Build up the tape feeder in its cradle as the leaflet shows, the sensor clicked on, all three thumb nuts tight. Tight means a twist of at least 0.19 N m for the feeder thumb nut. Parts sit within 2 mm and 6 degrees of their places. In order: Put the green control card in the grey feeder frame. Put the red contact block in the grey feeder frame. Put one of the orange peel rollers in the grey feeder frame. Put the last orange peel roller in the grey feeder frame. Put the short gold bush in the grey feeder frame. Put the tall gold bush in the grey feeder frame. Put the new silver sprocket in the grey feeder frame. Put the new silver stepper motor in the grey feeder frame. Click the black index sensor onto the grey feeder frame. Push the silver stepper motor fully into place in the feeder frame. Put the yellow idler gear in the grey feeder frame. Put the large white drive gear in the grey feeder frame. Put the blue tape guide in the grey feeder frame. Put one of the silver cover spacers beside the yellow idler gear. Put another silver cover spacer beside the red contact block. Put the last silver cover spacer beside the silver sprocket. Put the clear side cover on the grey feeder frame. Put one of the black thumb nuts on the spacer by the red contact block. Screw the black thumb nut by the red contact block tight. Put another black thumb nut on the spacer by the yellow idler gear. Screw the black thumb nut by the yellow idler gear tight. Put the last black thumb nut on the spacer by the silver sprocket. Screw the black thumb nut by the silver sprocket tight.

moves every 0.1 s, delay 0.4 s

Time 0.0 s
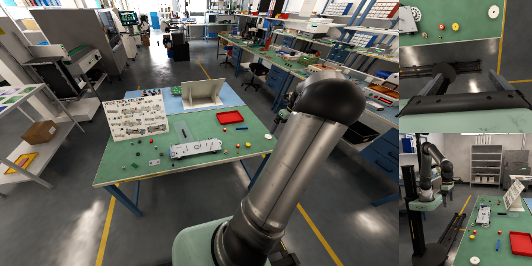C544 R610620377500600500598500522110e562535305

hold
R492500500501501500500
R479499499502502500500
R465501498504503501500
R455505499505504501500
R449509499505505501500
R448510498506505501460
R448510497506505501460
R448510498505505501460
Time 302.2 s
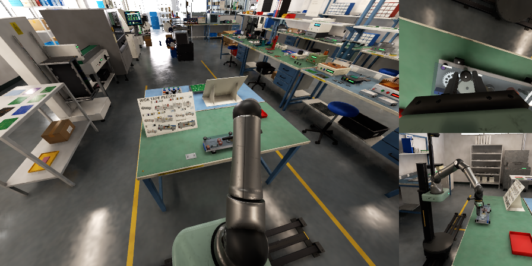C544 R582677413500600500424500435033e545570346

R500499500500448500500
R499500500499449500500
R501500500500449500500
R500500500500448500500
R500500500500449500500
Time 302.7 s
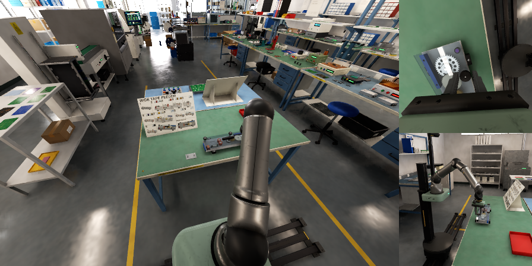C544 R581677413500600500505500400033e553568343

R500500500500449500500
R500500500500448500500
R500500500500448500500e519504494
R500500500500449500500
R501500500500449500500
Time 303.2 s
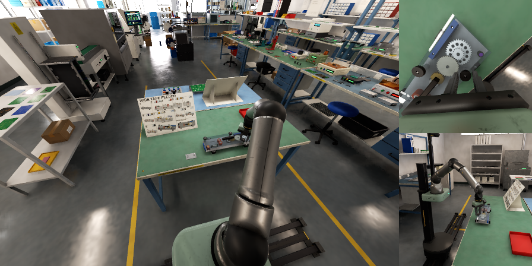C544 R581677413500600500591500459033e562568341

R499500500500448500500
R500501500500449500500
R500500500500449500500
R500500500500448499500
R500500500500448499500
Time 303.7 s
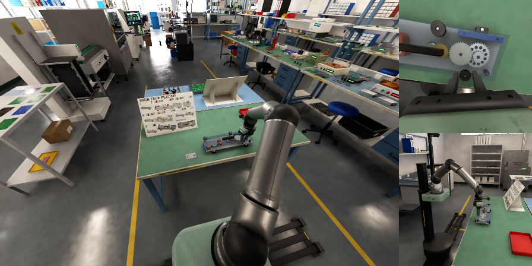C544 R582676413500600500583500555033e571569337

R500500500500449500500
R500500500500449500500
R500500500500451500500e516509495
R500501500500461500500
R501500500500475500468
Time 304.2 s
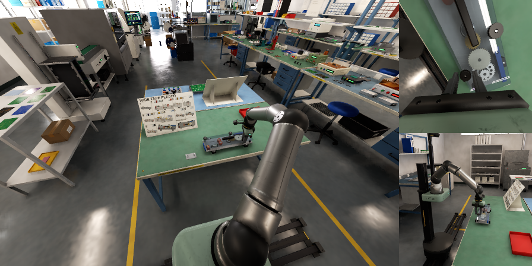C544 R581676413500600500498500600033e578572335

R499500500500494500500
R500500500500513500500
R500500500500533500500
R500500500500548500500
R500500500500553500500
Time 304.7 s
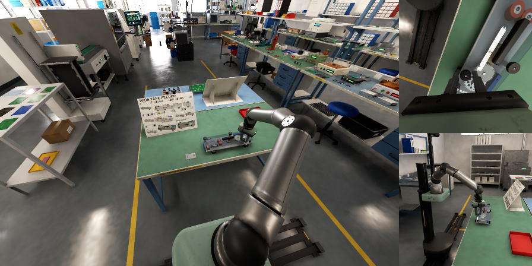C544 R581677413500600500427500569033e585576333

R500500500500553500500
R500500500500553500500
R500500500500553500500
R500500500500553500500
R500500500500554500500
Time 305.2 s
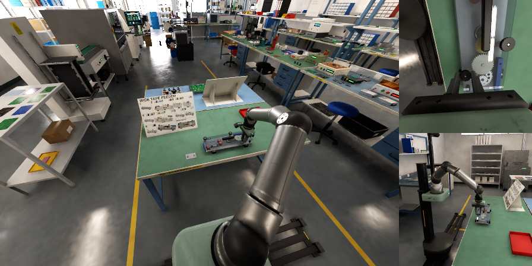C544 R581677413500600500485500599025e580573335

R500500500500554500500e487496504
R500500500500553500500
R500500500500553500500
R500500500500554500500
R500500500500554500500
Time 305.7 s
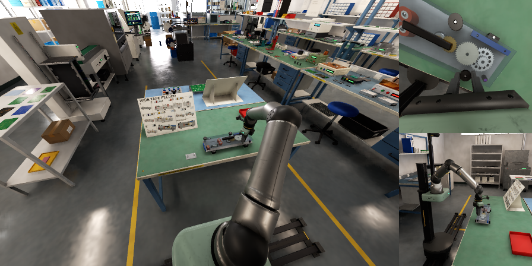C544 R581677413500600500570500571025e571569338

R501500500500553500500
R501500500500553500500
R501500500500553500500
R501500500500553500500
R501500500500554500500
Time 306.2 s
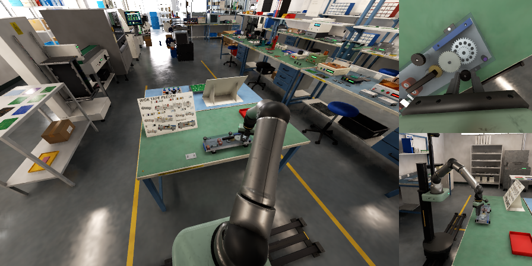C544 R581677413500600501594500465025e563568340

R501500500500554500500e487502505
R501500500500553500500
R501501500500553500500
R500501500500551500500
R500501500500540499500
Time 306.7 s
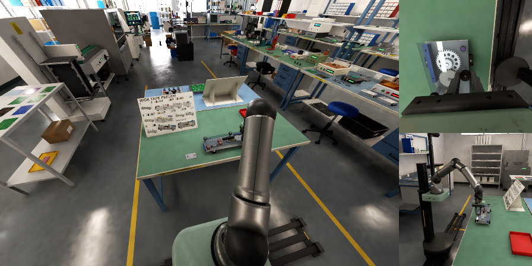C544 R581677413500600500517500402025e553568343

R500501501500527499500
R499501501500514500500
hold
hold
R500500501500501500515
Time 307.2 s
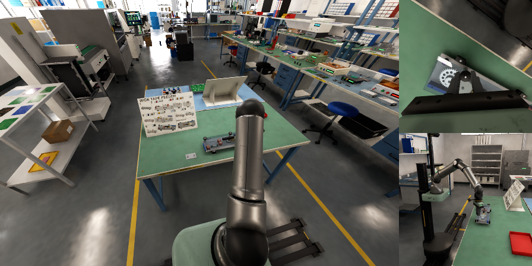C544 R582677413500600500431500428025e546570346

R500500501501501500508
hold
hold
hold
hold
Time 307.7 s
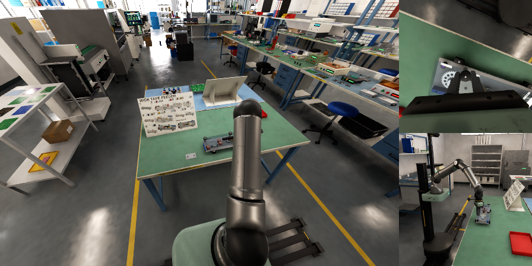C544 R582677413500600500422500437038e545570346

hold
R500489499
R499476498
R497466493
R495462486
R493465476499500500500
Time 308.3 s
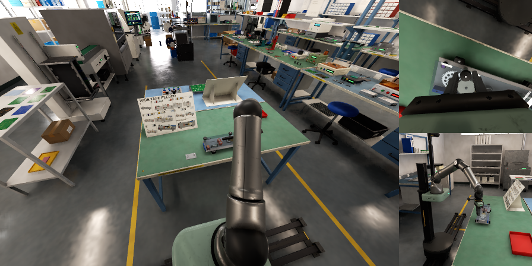C544 R581676413500600500422500437033e545570346

R491471469499500500537
R489477467
R490481468
R492487476
R495493485
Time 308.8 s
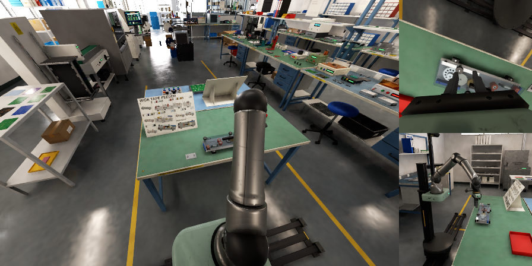C544 R579659407500600501422500437033e541556338

hold
R499499498
R500500500
hold
hold
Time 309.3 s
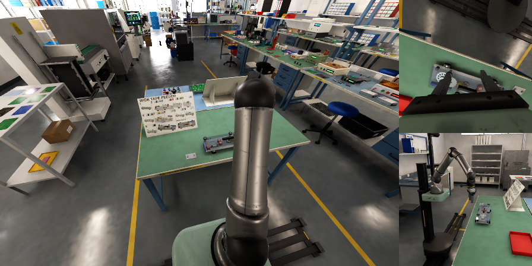C544 R575650392500600500422500437070e537544325

hold
hold
hold
hold
hold
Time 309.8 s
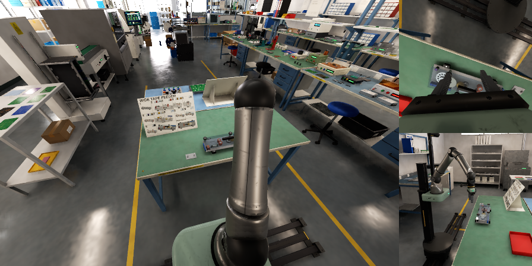C544 R575650392500600500422500437070e537543325

hold
hold
hold
hold
hold
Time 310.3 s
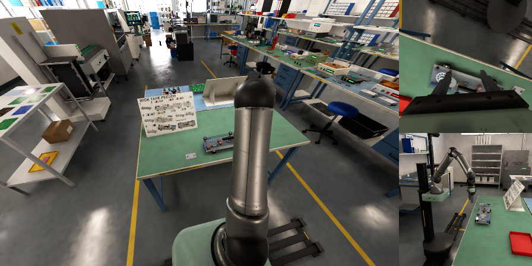C544 R575650392500600500422500437070e537543325

done
